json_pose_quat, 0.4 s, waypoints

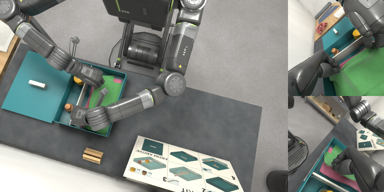R 394 -100 54, 0 0 -100, 1 100 0, 0, tips 14 41 125, 23 52 126, 3 50 126, -13 47 122, -27 49 109. L 566 -97 54, 0 0 -100, 1 100 0, 0, tips 14 -42 126, 23 -52 126, 4 -51 127, -12 -47 122, -27 -49 109. Base. Camera 649 187 982, -25 -6 -97, -26 96 0
{"right": {"position": [0.394, -0.100, 0.054], "rotation": [0.001, 0.005, 1.000, 0.001], "gripper": 0.000, "thumb": [0.014, 0.041, 0.125], "index": [0.023, 0.052, 0.126], "middle": [0.003, 0.050, 0.126], "ring": [-0.013, 0.047, 0.122], "little": [-0.027, 0.049, 0.109]}, "left": {"position": [0.566, -0.097, 0.054], "rotation": [0.001, 0.004, 1.000, 0.001], "gripper": 0.000, "thumb": [0.014, -0.042, 0.126], "index": [0.023, -0.052, 0.126], "middle": [0.004, -0.051, 0.127], "ring": [-0.012, -0.047, 0.122], "little": [-0.027, -0.049, 0.109]}, "base": [0.000, 0.000, 0.000]}

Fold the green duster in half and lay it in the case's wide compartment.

{"right": {"position": [0.394, -0.101, 0.066], "rotation": [0.000, 0.006, 1.000, 0.000], "thumb": [0.017, 0.061, 0.117], "index": [0.020, 0.039, 0.121], "middle": [0.004, 0.046, 0.123]}, "left": {"position": [0.566, -0.095, 0.061], "thumb": [0.017, -0.065, 0.117], "index": [0.020, -0.037, 0.120], "middle": [0.004, -0.043, 0.123]}, "base": [0.000, 0.000, -0.001]}
